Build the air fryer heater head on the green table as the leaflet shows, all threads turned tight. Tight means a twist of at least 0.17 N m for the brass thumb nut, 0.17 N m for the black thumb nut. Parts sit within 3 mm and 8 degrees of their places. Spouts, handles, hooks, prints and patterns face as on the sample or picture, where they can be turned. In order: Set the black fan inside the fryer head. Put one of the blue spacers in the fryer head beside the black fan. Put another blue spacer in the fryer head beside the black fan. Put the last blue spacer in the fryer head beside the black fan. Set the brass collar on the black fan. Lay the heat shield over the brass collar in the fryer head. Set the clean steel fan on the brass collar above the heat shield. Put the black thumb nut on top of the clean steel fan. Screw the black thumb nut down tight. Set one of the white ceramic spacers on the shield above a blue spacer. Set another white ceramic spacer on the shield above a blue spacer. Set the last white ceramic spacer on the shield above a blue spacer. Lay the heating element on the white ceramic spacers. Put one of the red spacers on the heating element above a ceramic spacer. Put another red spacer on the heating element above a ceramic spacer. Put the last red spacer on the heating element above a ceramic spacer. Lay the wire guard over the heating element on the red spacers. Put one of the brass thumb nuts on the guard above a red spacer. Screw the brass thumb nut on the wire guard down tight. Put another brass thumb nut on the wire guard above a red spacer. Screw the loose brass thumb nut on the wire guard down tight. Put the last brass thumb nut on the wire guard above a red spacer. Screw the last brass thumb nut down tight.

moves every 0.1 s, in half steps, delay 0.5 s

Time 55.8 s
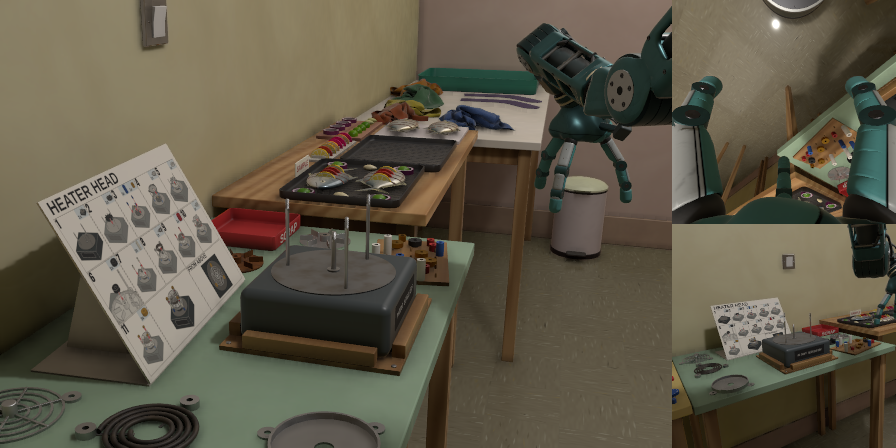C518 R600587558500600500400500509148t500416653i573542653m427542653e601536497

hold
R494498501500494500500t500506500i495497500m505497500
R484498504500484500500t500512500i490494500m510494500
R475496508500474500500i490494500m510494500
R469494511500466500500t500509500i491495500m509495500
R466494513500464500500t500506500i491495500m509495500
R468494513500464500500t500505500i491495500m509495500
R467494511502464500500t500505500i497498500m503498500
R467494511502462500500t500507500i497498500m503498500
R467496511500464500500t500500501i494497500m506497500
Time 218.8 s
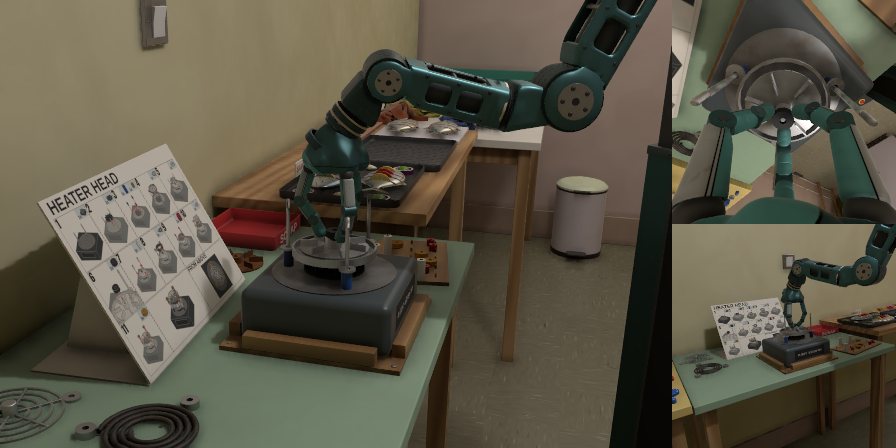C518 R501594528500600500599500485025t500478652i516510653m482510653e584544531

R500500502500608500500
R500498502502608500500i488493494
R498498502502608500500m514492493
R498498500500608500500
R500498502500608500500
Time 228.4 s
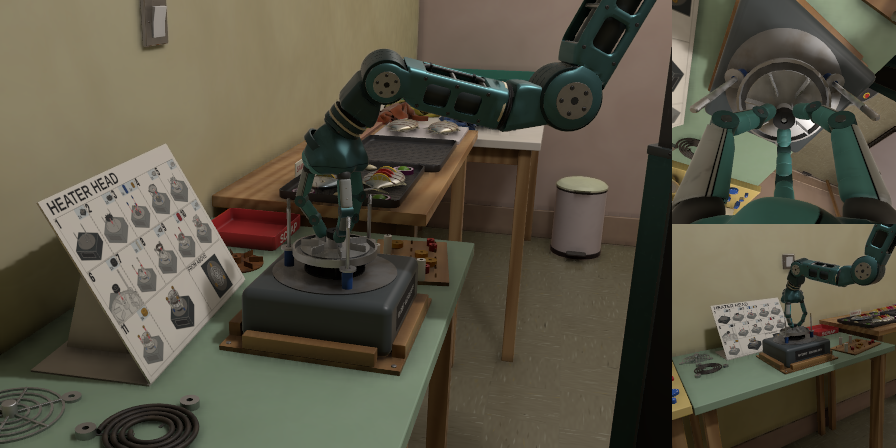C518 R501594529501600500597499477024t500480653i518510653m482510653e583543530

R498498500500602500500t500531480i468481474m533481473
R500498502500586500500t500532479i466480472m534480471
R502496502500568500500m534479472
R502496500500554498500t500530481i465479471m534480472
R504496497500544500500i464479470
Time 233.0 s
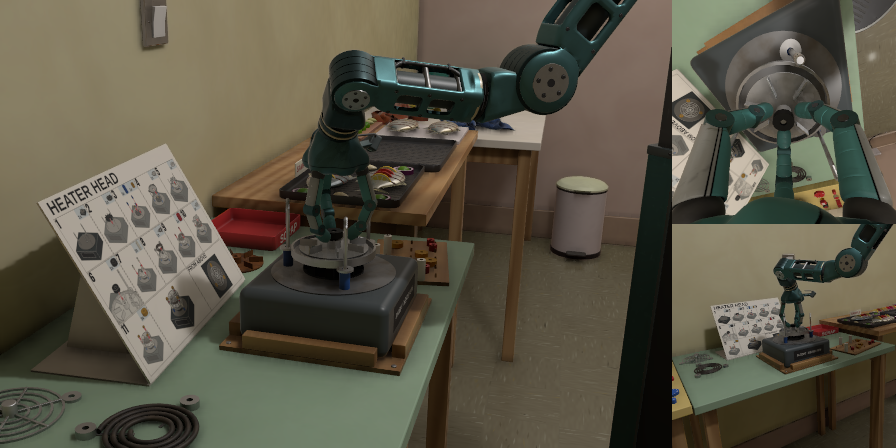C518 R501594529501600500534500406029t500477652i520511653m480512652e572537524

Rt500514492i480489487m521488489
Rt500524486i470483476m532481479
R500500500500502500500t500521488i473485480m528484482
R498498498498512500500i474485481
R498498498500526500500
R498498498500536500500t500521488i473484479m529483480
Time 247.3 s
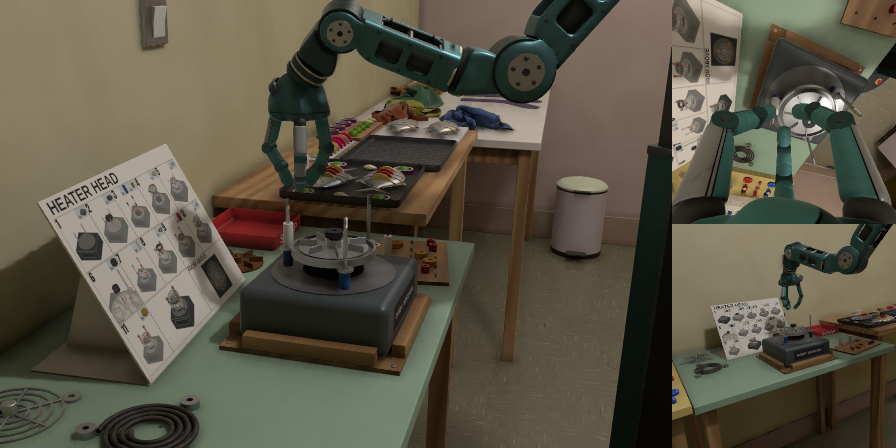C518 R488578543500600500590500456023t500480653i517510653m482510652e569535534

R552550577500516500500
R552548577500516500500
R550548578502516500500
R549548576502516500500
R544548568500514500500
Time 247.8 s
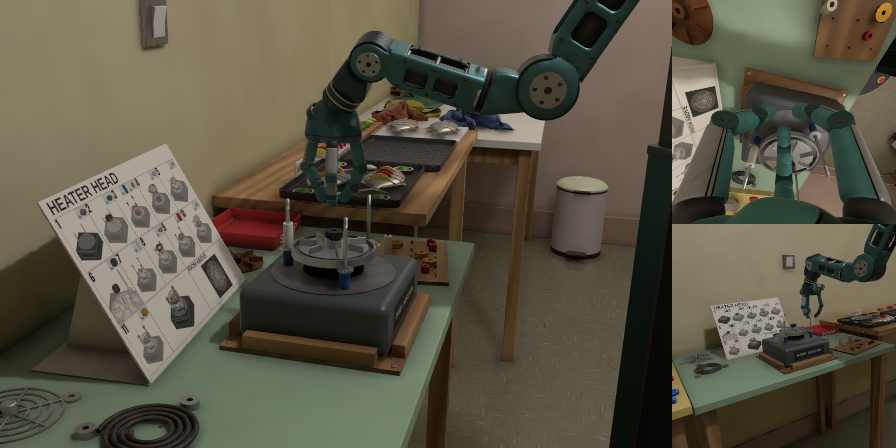C518 R502591563500600500583500444023t500480653i517510653m482510652e581542541

R537546557500512500500
R526540537502510500500
R513532518502508500500
R505518505
R500506502
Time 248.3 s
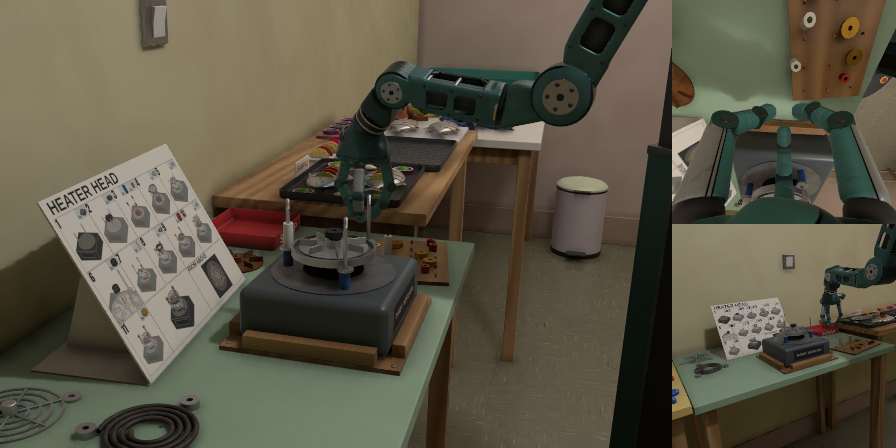C518 R515604584500600500574500432023t500480653i517510653m482510652e589545546

hold
hold
R500512500
R500526500
R500536500
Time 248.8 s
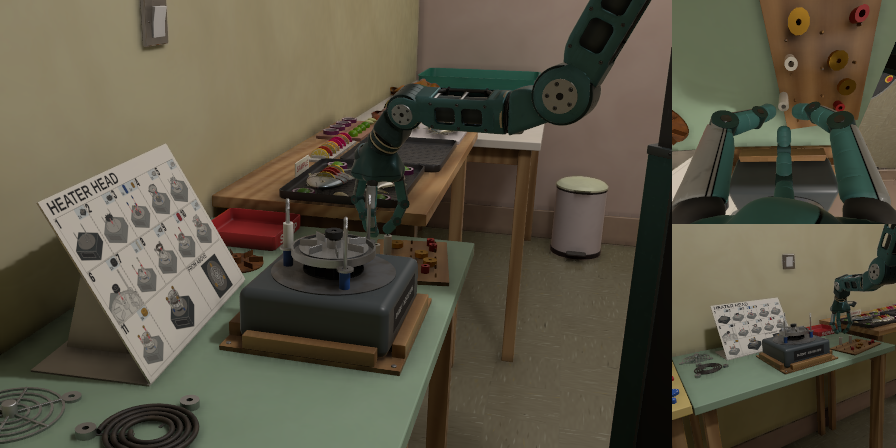C518 R521613592500600500568500427023t500480653i517510653m482510652e590545549

R500538500
R500532500
R500524500
R500514500
hold
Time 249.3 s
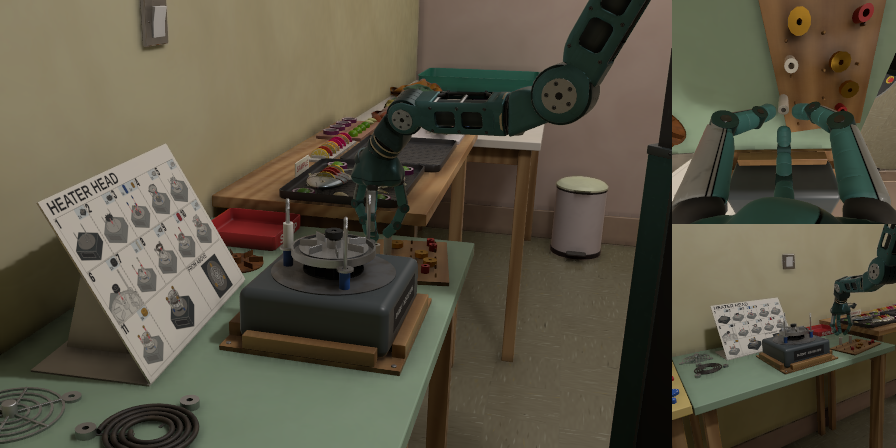C518 R521616592500600500568500427023t500480653i517510653m482510652e590544549

hold
hold
Rt500505500i495497500m504498500
hold
Rt500505500m504498500
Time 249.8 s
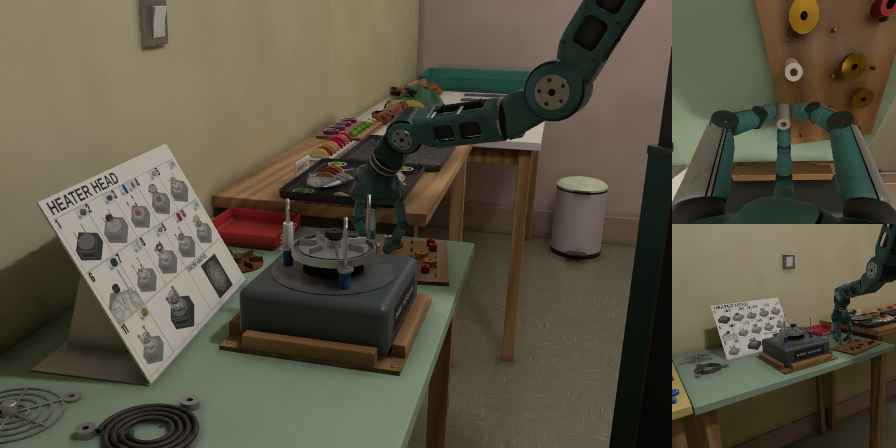C518 R521624592500600500568500427023t500480653i517510653m482510652e587543550

Rt500505500i495497500m504498500
Rt500505500i495497500m504498500
Rt500501500i499499500m502499500
Rt500504497i494497496m505497497
Rt500508495i489494493m510494494
Rt500512494i485492491m514492492
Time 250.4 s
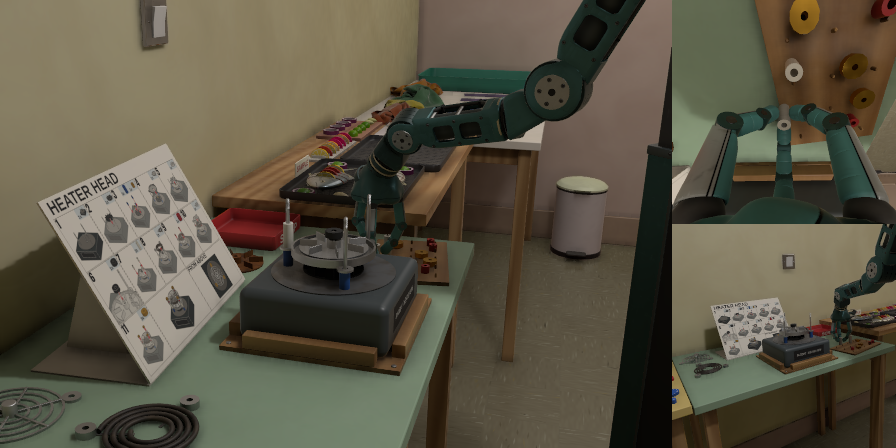C518 R521624593500600500568500427015t500485653i513508653m485508652e588543550

Rt500510495
R500488498m513492492
R500466498500498500500
R499442490500494500500i487493492
R497424478500490500500
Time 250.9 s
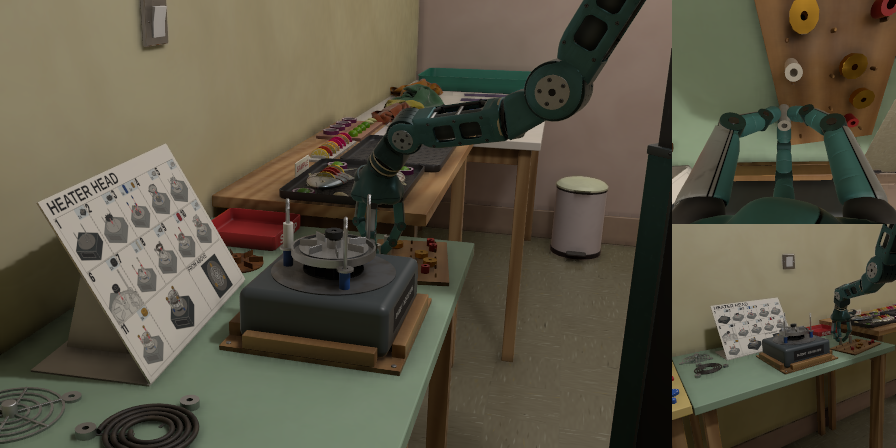C518 R521624592500600500568500427010t500487652i511506653m487508652e588543550

R492416461500486500500
R489416441500484500500
R486420429500484500500
R485422423498484498500
R485424423498486498500
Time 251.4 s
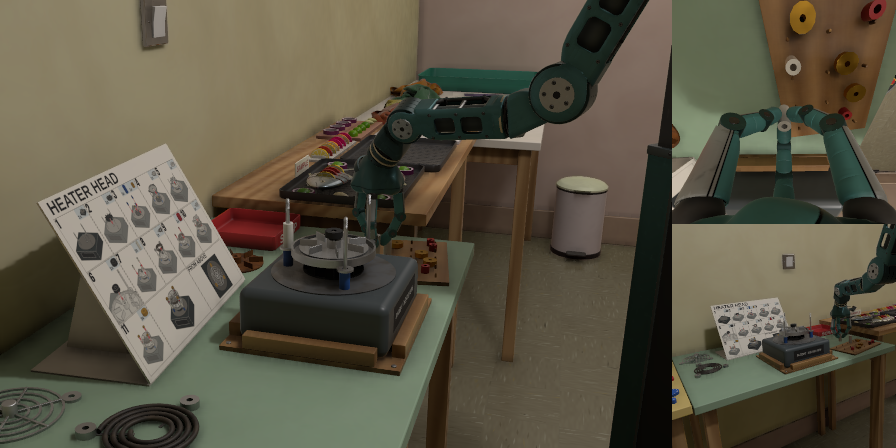C518 R521617592500600500569500428009t500488652i511506652m487507652e590545549

R485426423500486498500
R484428421500486500500
R484430417498484500500
R483438414498484498500
R482448408498484498500
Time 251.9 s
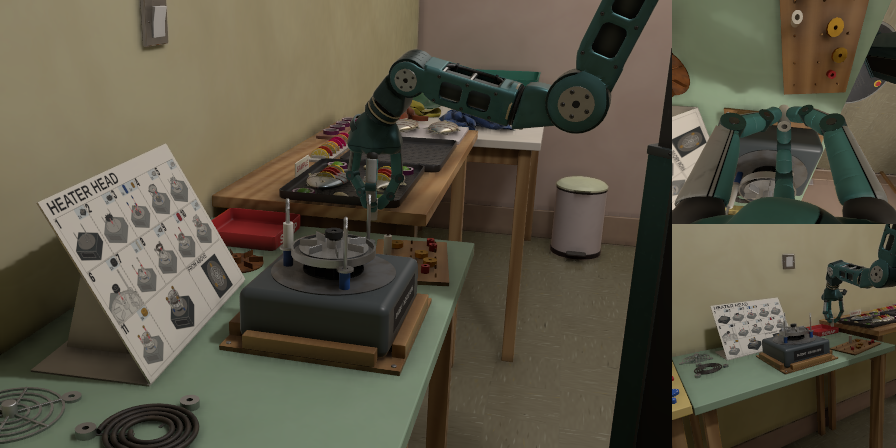C518 R518595577500600500579500438009t500488652i511506652m487507652e593547543

R482462402500484500500
R479476396500484500500
R480488394498486500500
R480494394498486500500
R481498398500486500500
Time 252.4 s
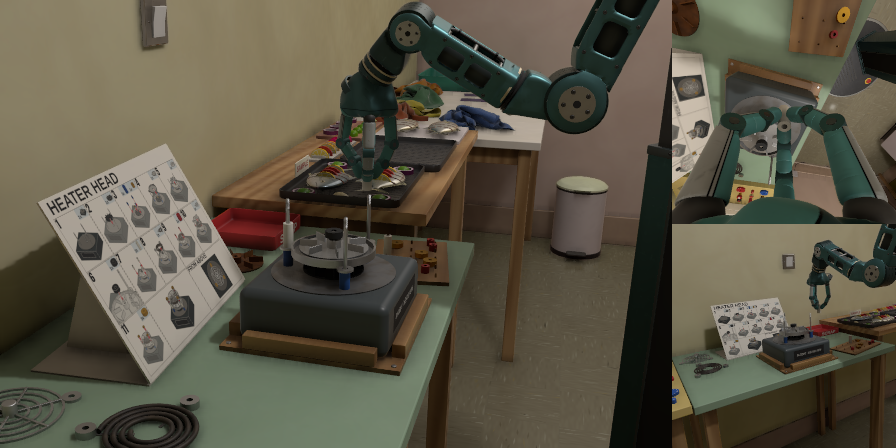C518 R514577555500600500586500450009t500488652i511506652m487507652e589546538

R482500406500486500500
R484500421498488500500
R490500443498492500500
R495500466
Ri487494493m514492492
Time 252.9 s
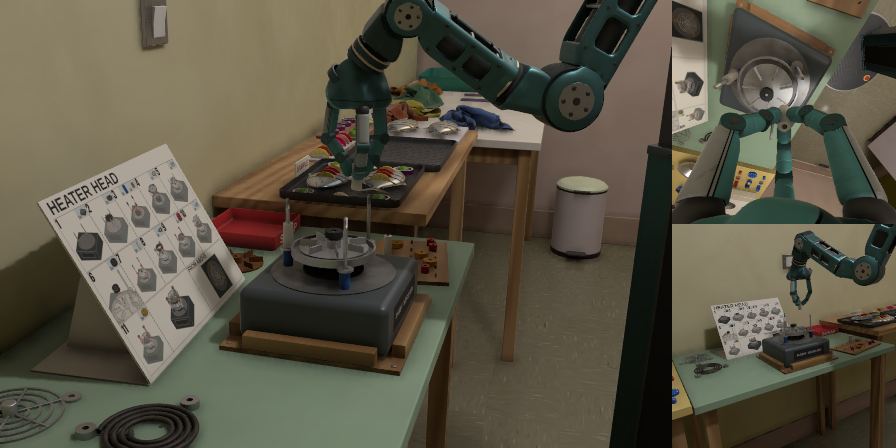C518 R509571528500600500592500462009t500488652i511506652m487507652e583543529

Ri487494493
Ri487494493
R500500500i487494493
R498506500i487494493
R499514504i487494493
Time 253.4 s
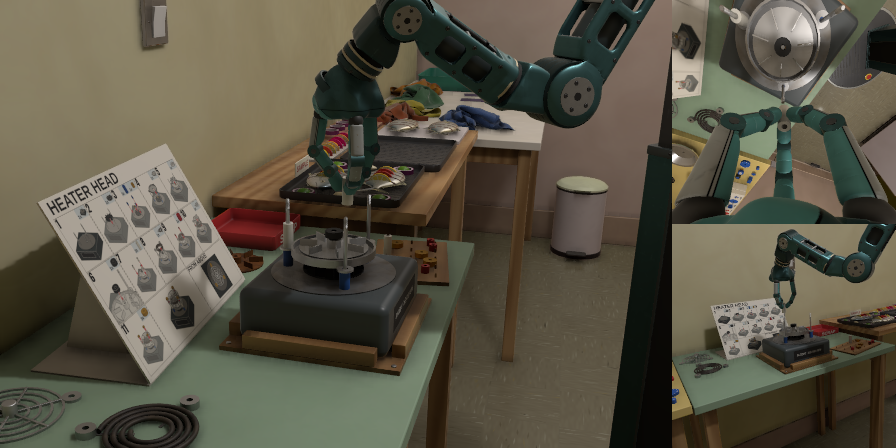C518 R505571510500600500595500470009t500488652i511506652m487507652e580541522

R499520506i487494493
R499520504i487494493
R500516502i487494493
R500512500i487494493
R500512500i487494493
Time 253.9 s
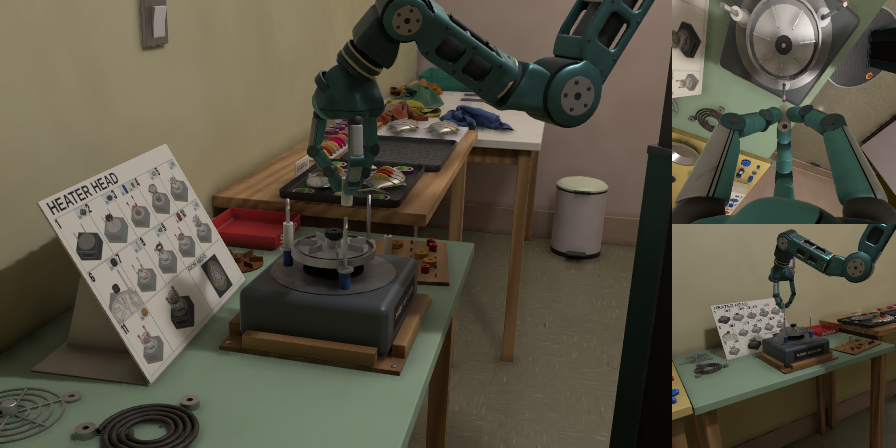C518 R505571509500600500595500470009t500488652i511506652m487507652e580541522

R500512500i487494493
R500510500i487494493
Ri487494493
Ri486494493
Ri486494493
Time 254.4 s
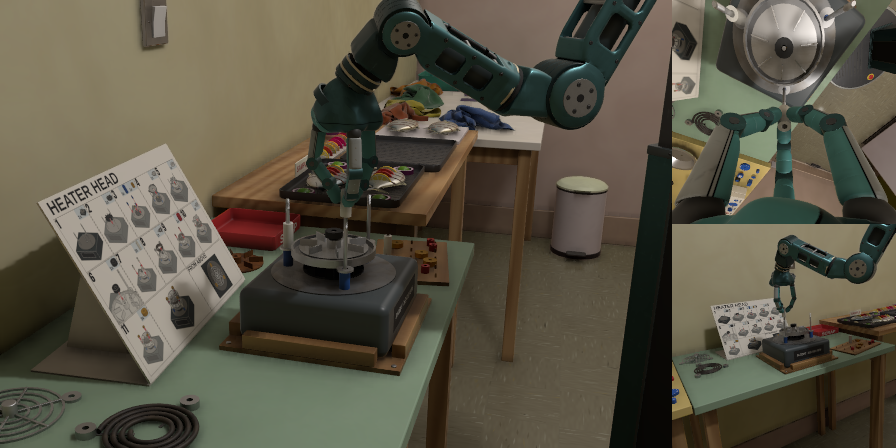C518 R505576510500600500595500470009t500488652i511506652m487507652e581541522

Ri486494492
R500512500i486494492
R500532500i486494492
R500552500i486495492
R500564500i486495492
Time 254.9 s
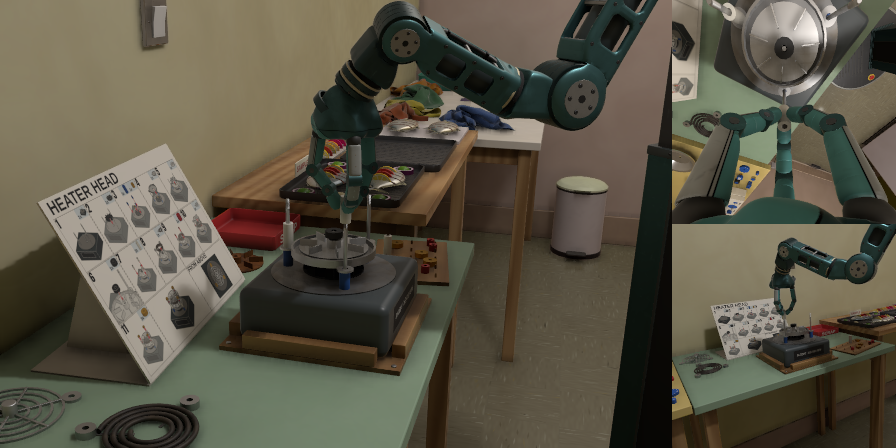C518 R505578510500600500595500470009t500488652i511506652m487507652e582542522

R502564500i486495493
R502552500t499509496i486495493
R500534500t499509496i486495493
Ri486495492m514491491
R500502500i486495492
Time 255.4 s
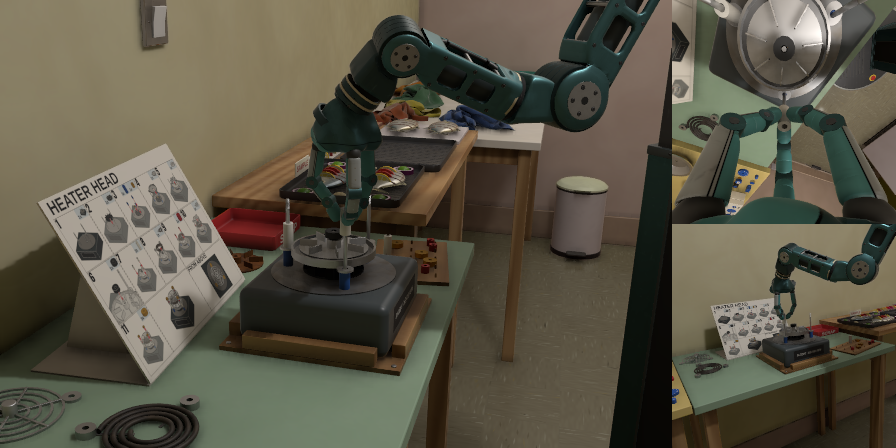C518 R505584510500600500595500470009t500488652i511506652m487507652e583542523

Rt499509495i486495492
Ri486495493m513491492
Rt500505498i493497497m507496497
Rt500500501i499500500m501500500
R500498500t500499500i501500500m499500500
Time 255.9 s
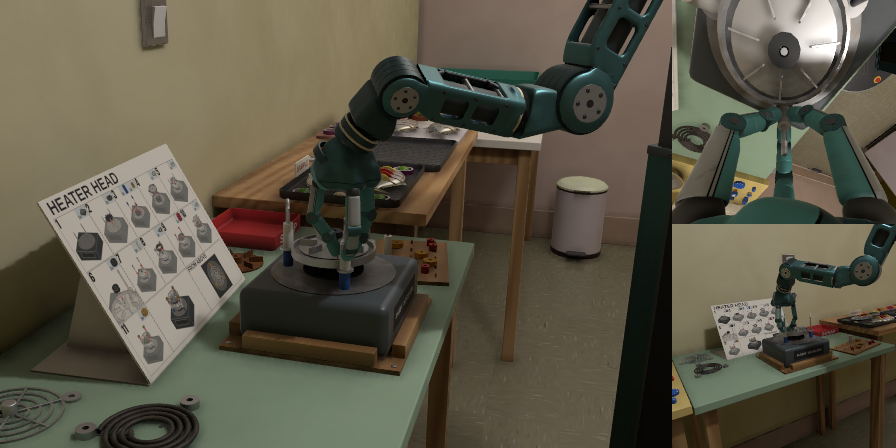C518 R505595510500600500595500470009t500488652i511506652m487507652e585543523

R500496500t500498500i501501500m499501500
R500486500t500498499i502501499m499501499
R500468500t500497499i502501499m498501499
R500446500t500495500i505503500m496503500
R500422500
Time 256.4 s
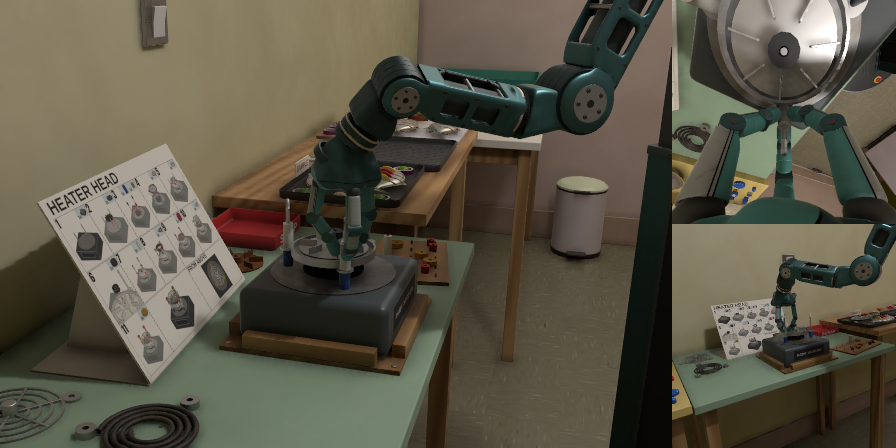C518 R505595510500600500595500470011t500487653i511506653m487508652e585543523

R502414512500504500500m498501500
R507422533500512498500
R515446560500516498500m501500500
R518470584500518498500
R523492600502518498500
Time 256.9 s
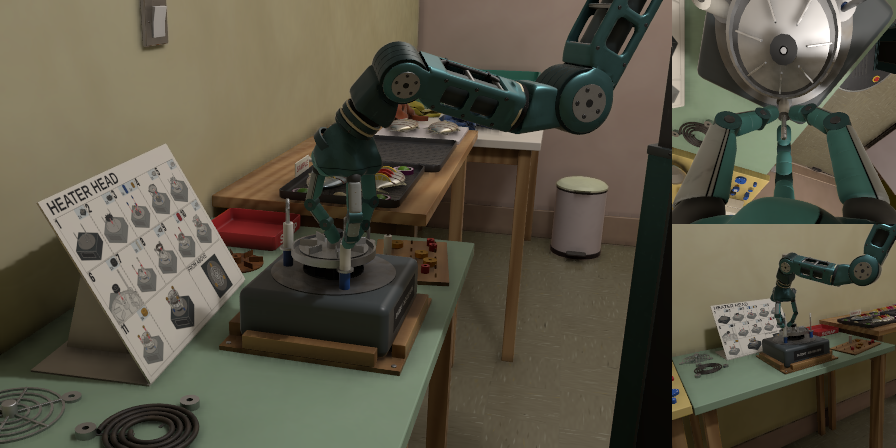C518 R505589510500600500595500470018t500483652i514508652m484509652e584543523

R524504606502518500500
R525516603500518500500
R525526601500518500500
R522536598502518500500
R522546594502518500500
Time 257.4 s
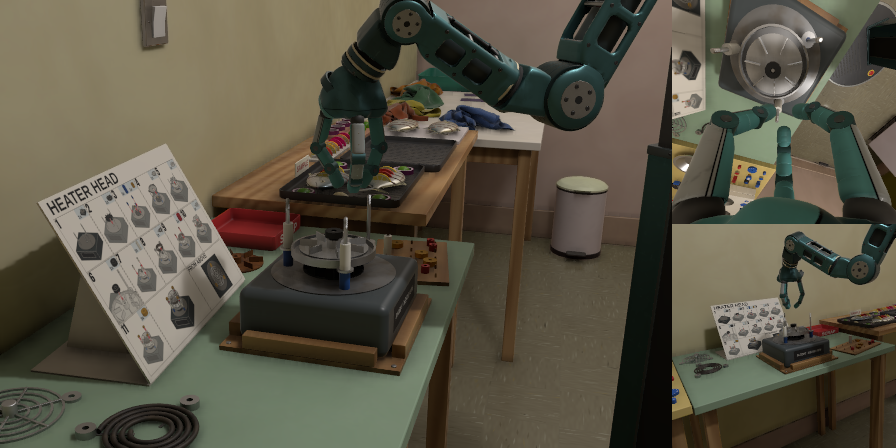C518 R507572522500600499592500461024t500480653i518510653m482510652e582543526

R522550592500518500500
R522552592500518500500
R522552592502518500500
R521554590502518500500
R521554590502518500500
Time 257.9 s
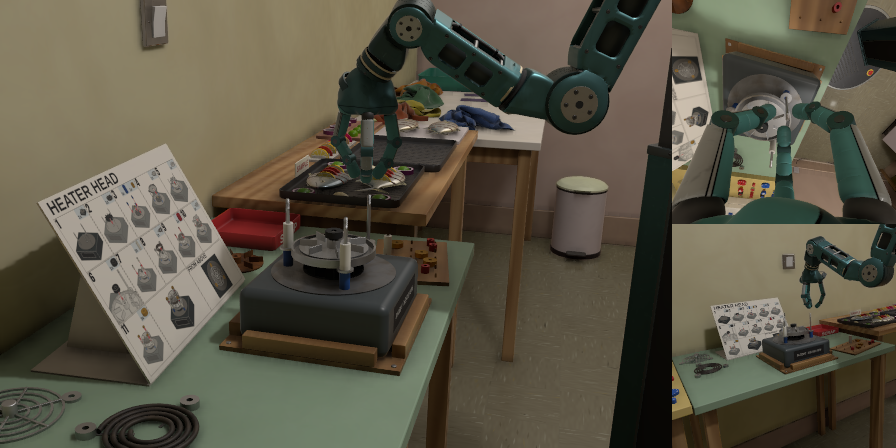C518 R514577549500600500584500446023t500480653i518510653m482510652e589546535

R521554590502518502500
R522552592502518502500
R522552592502518500500
R519550586502516500500
R517550576502514502500
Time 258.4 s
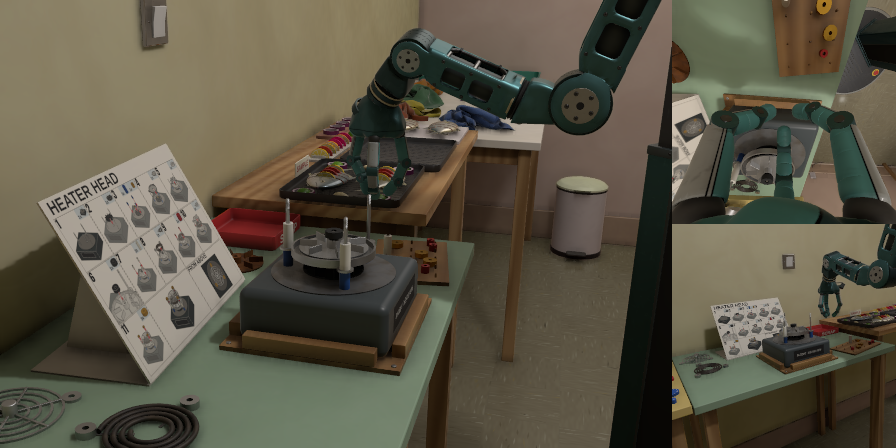C518 R520591573501600499574499433023t500480653i518510653m482510652e594547542

R514546557502514502500
R509538533500510500500
R502526516500506500500
hold
hold
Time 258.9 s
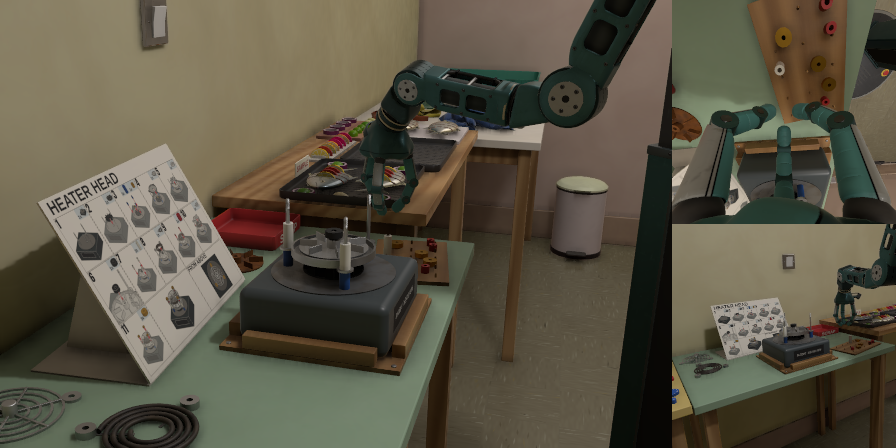C518 R525605597501600499562499422023t500480653i518510653m482510652e592545549

hold
hold
R500514500
R500528500
R500536500
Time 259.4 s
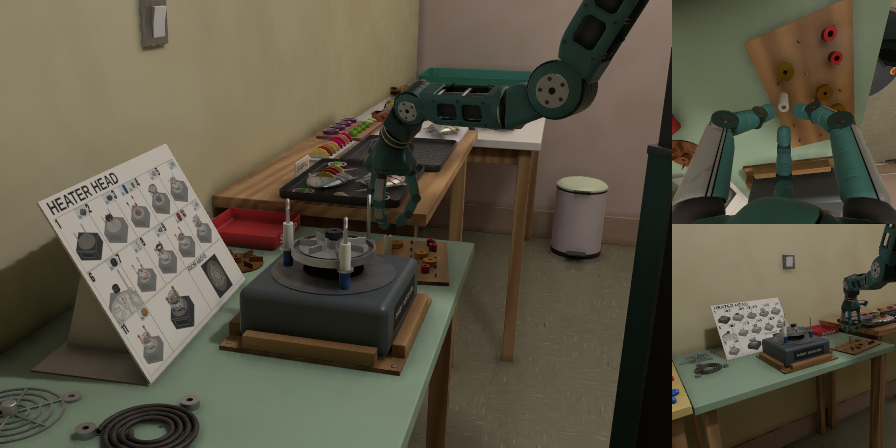C518 R527613606500600499556499417023t500480653i518510653m482510652e590543554

R500538500
R502534498
R502526498
hold
R500504500
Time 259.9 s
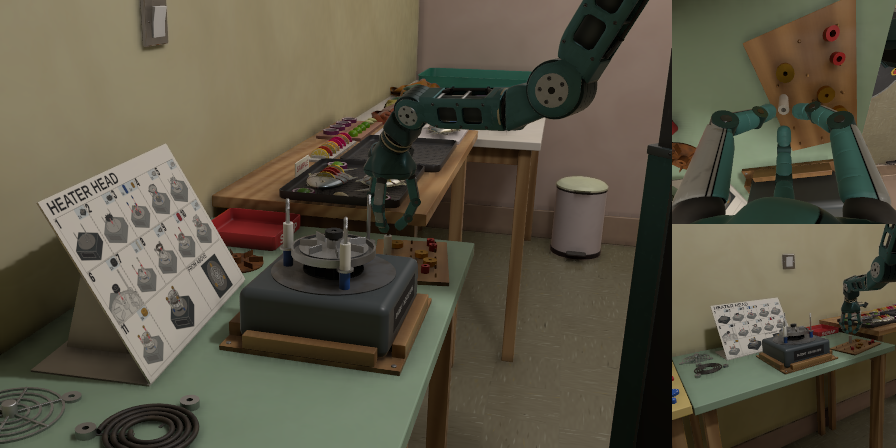C518 R527616606500600500556499417023t500480653i518510653m482510652e589543554

hold
hold
Rt500503500i497498500m502499500
Rt500505500i495497500m504498500
Rt500505500
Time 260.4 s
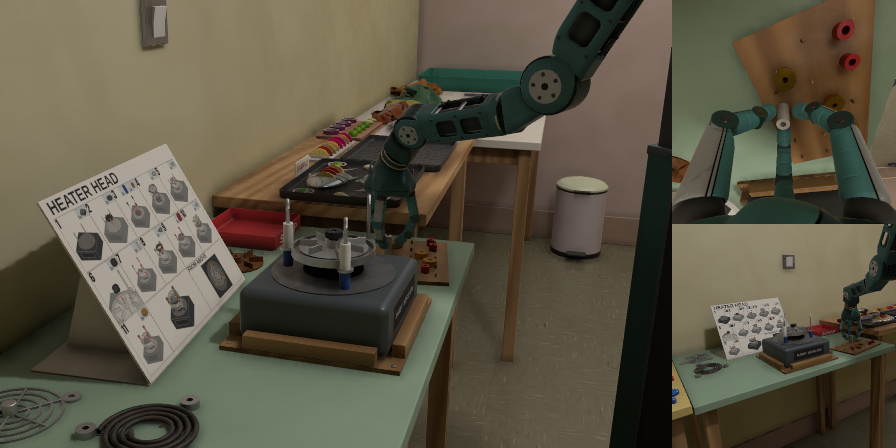C518 R527624605500600499556499417023t500480653i518510653m482510652e587542556

Rt500505500i495497499m504498500
Rt500505500i495497499m504498500
Rt500505500i495497500m504498500
Rt500502498i497498498m503498498
Rt500506496i491495495m508495495
Rt500510494i487492491m513493492
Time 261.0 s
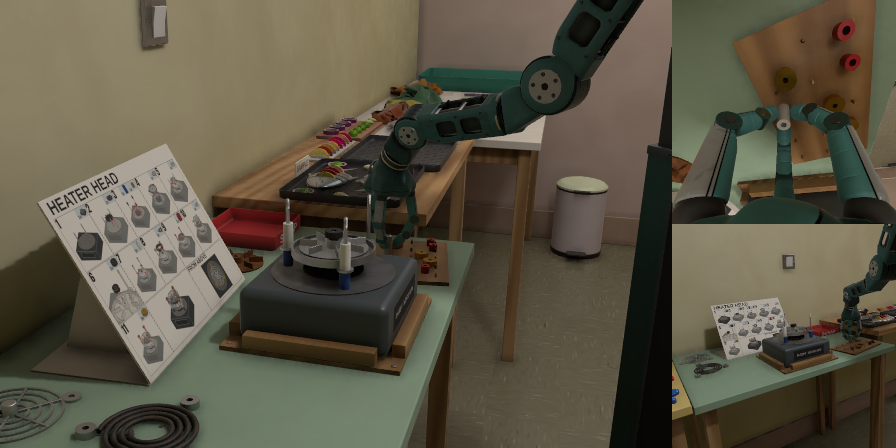C518 R527624605500600500556500417016t500484653i514508653m485509652e587542556

Rt500511494i486492491m513492492
R500496500t500510495
R498476500500498500500
R498452498500496500500i488493493
R498428488500490500500
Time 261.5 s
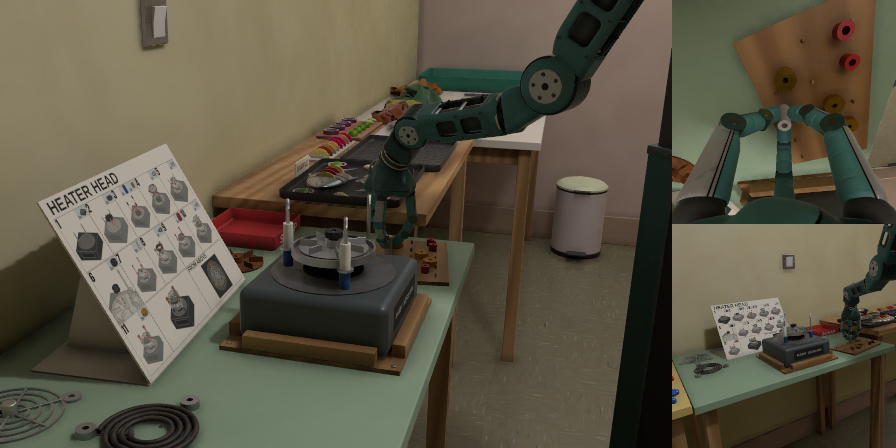C518 R527624605500600500556500417011t500487652i512507653m487508652e587542556

R498412472500484500500
R491408453500480500500
R486412435500478500500
R484424421500478498500
R483434412500480498500
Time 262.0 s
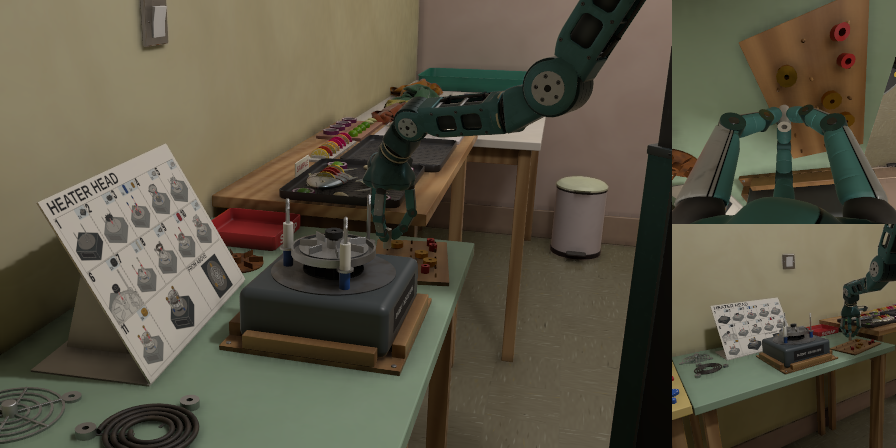C518 R527619606500600500557500418009t500488652i511506652m487507652e589543554

R482444404498480500500
R481452400498482500500
R481454398498482498500
R479454398498482498500
R479454398500482500500
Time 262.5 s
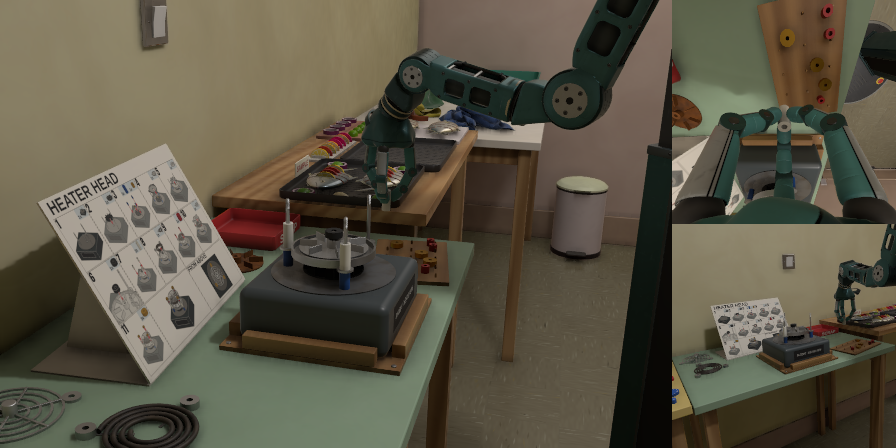C518 R525596592500600501570501429009t500488652i511506652m487507652e594546547

R479454400500482500500
R482456406498482500500
R484462415498484498500
R488472435498488498500
R492480457498492500500
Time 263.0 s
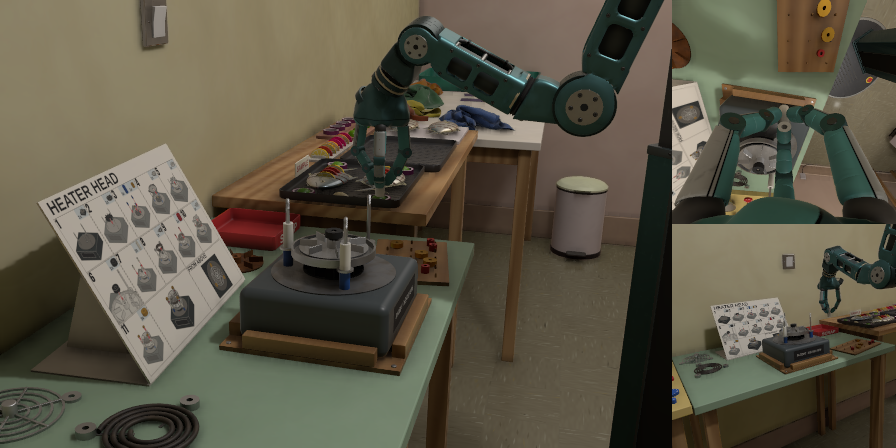C518 R520583566500600500582500442009t500488652i511506652m487507652e594547540

R495490479
hold
hold
hold
R499510504
